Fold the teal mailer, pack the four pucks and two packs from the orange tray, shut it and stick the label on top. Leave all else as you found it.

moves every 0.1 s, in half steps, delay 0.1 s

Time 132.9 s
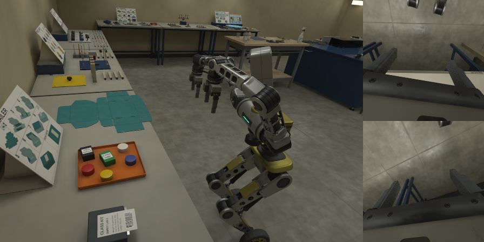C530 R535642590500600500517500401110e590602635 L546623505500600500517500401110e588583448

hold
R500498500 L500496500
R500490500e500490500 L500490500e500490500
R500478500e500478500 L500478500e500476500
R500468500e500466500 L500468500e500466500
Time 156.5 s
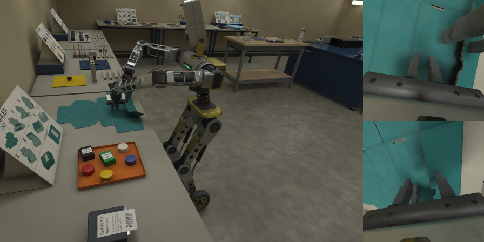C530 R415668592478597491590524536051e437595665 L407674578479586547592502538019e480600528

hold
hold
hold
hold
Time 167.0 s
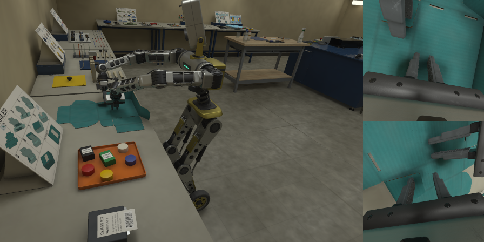C530 R391668585517589457533454418040e436608654 L407675578480586548593501538020e480601528

hold
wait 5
R497504501
hold
hold
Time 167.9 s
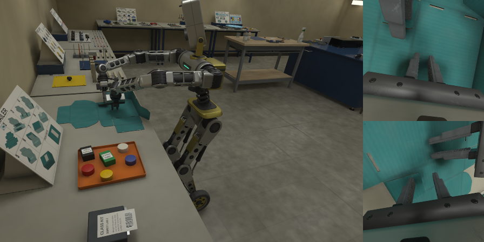C530 R391668585517589457533453418040e436608654 L407675578480586548593501538020e480601528

R494482512e501482512 L503520499
R486460527502500501500 L501514498
R479452541504500502500 L501500498
R480460548504500500500 L504482497498502499481
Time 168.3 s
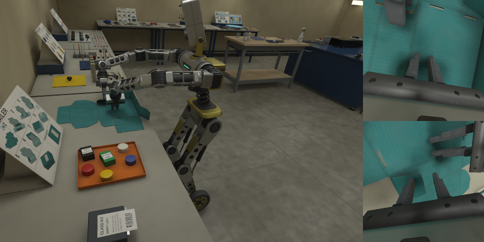C530 R389662590516589458533455417040e436603657 L407674578481586547593500537020e480600529

R476470555504500500500 L512450490
R482476554505500503500 L522428482497504501500
R505468530522500509500 L540436473487524504500
R535460502539500515540e503444508 L559452467475548510500
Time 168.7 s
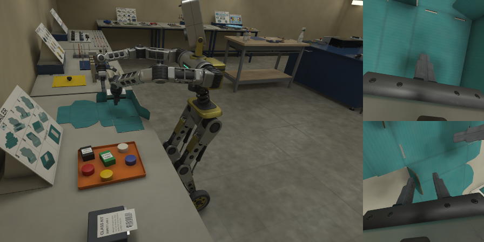C530 R386655600514593465534463414040e436599662 L412662575483588544595503530000e482588522

R567474482546500519500e503438499 L575454457470560511500
R590504474545500518500e503454490 L587452452467564512500
R587540475534500513500e498484481 L588458459464566513500
R573566481521500508500e495506479 L583468468467568512500
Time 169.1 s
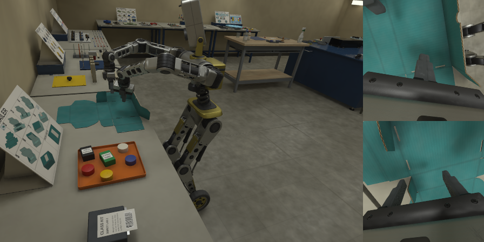C530 R403655595501600496537496407080e437589660 L429652566491596527597515481000e490572514

R550578490510500503500e496520487 L581478483471570508500
R529578497e496530491 L584488493477572502500
R514564498 L587498506478572500500
R510550498 L584508516479572498500e509474513
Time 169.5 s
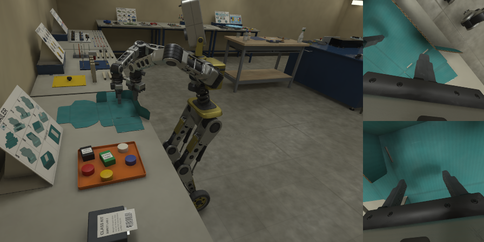C530 R410671594500600501537501407080e436595658 L448649564497599512573510432000e496563512

R505536498 L574518517480570499500e500482522
R503528499 L560534515483562498500e490496524
R500522500 L536566509489538499500
R499524502 L514596503
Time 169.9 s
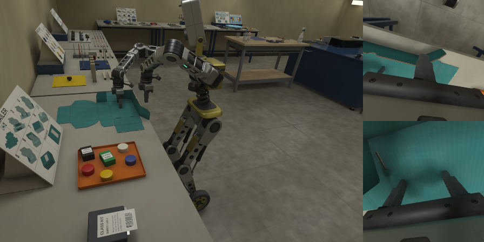C530 R411676594500600500537500407080e436597657 L461657567500600500537500407000e494562517

R499526502 L502596501
L496576494
L498542472
L501514449
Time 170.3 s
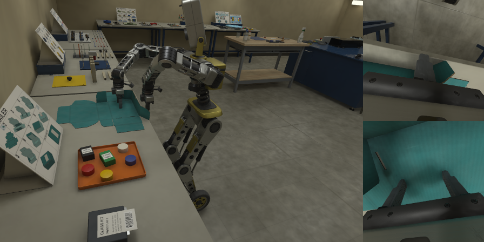C530 R411676594500600500537500407080e436597657 L461673565500600500537500407000e489570518

L490500436e524520436
L472500436e523538429
L458502445e515532454
L456502462e506518479
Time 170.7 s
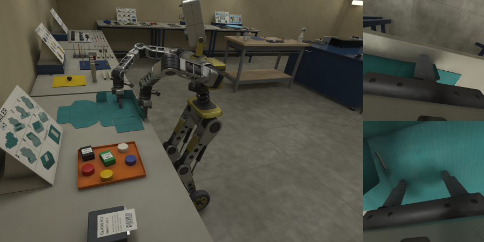C530 R411676594500600500537500407080e436597657 L457673552500600500537500407000e493576506

L471500481
L488502494
hold
hold
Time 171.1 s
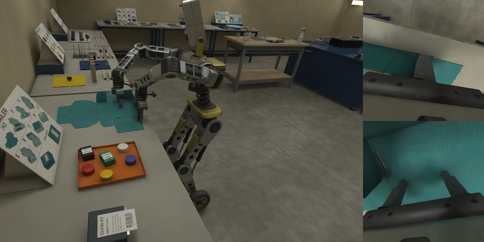C530 R411676594500600500537500407080e436597657 L454673549500600500537500407000e493577505

hold
hold
L496502500
L493502501
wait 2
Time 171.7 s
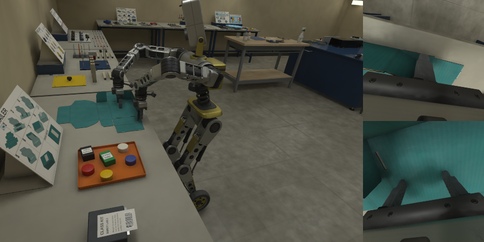C530 R411676594500600500537500407080e436597657 L453673550500600500537500407000e493578506

hold
L485502495
L472502493
L466502496
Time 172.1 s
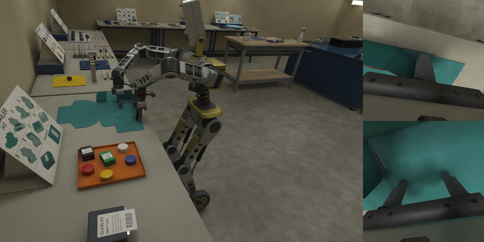C530 R411676594500600500537500407080e436597657 L450673549500600500537500407000e492579506

L462502501
L456502507
L452502516
L454502528
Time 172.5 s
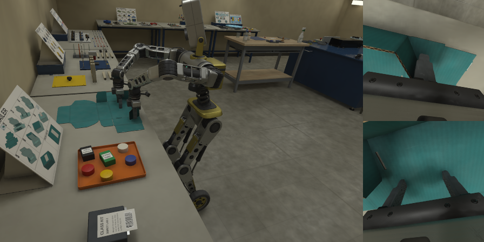C530 R411676594500600500537500407080e436597657 L442673551500600500537500407000e489582510

L459502537
L469502543
L477502545
L488504546
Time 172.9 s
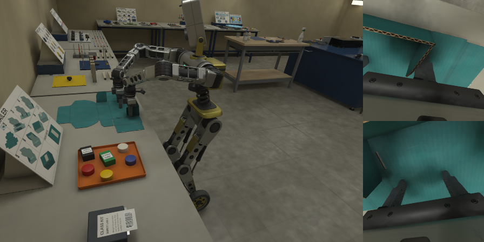C530 R411676594500600500537500407080e436597657 L435673559500600500537500407000e484586518

L495502545
L504502540
L508502533
L504502518e498492513
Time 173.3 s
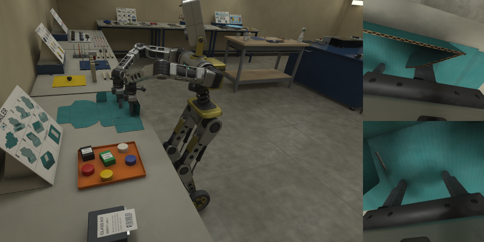C530 R411676594500600500537500407080e436597657 L436673568500600500537500407000e482586523

hold
hold
L498504499
hold
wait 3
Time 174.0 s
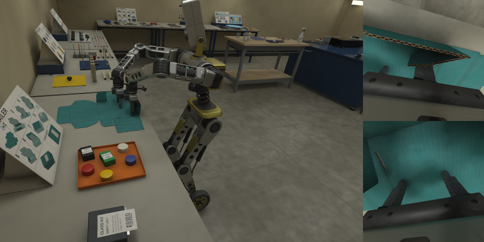C530 R411676594500600500537500407080e436597657 L437673569500600500537500407000e482585524

hold
hold
L498504499
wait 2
L498502499
L496502494
R502524505 L490502470
R503522508 L486502444
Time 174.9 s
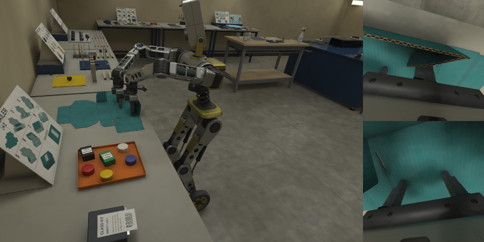C530 R411676594500600500537500407080e436597657 L436673568500600500537500407000e483585523

L499502430
L515500427
L501496422
L476494418500500500540
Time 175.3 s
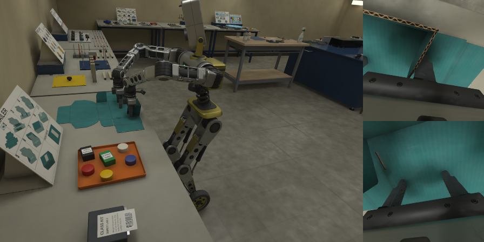C530 R411676594499600499537500407080e436597658 L437673552500600500537500407000e487585511

L450498425504500500500e508516479
L431504436508500502500
L422508445507500504500
L425510453507500504500
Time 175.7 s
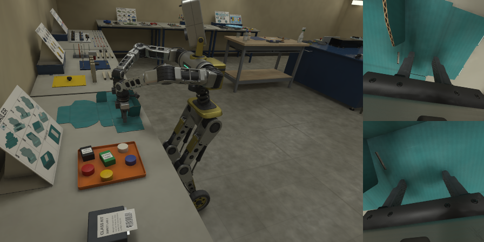C530 R411676594499600499537500407080e436597658 L426673537499600504537504407040e487591510

L436508463507500504500
L449508472505500503500
L467514494
L482518513
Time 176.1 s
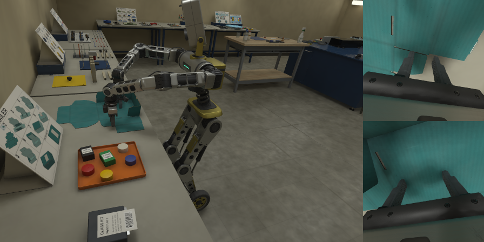C530 R411676594499600499537500407080e436597658 L414674529497600509537510408040e483600516

R504522506 L488512519
L492506516
R505522503 L493506514
L495506511
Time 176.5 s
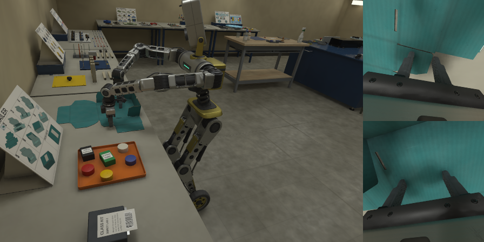C530 R411676594499600499537500407080e436597658 L412676532497600508537509408041e482602520

L495500511
L495490511504500502500
L494478512509500505500
L495470515515500505500
